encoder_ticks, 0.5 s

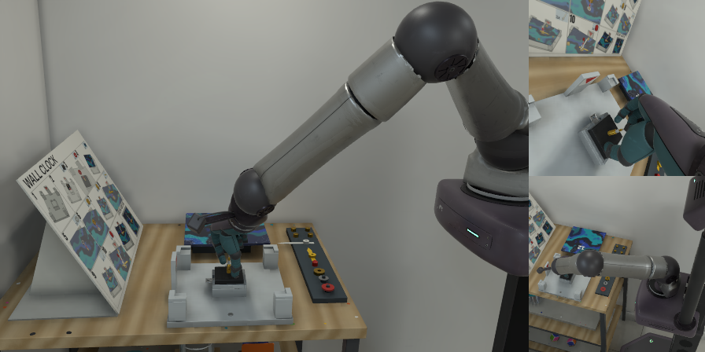R joints -36 63 -43 97 -12 28 87, 555 -85 905, -11 -14 -98, 42 -91 9, 23, tips 15 21 124, 15 73 125, 6 44 73, -10 40 65, -22 40 58. Torso joints 775. Base. Camera 599 789 1352, -12 -95 -28, -99 11 4
1638,2767,1562,3146,1914,2370,3033,23,15,21,124,15,73,125,6,44,73,-10,40,65,-22,40,58,775,0,0,2048

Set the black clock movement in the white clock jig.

1629,2711,1547,3160,1903,2399,3007,24,15,20,124,15,73,125,6,44,74,-10,41,66,-21,39,59,775,0,0,2048
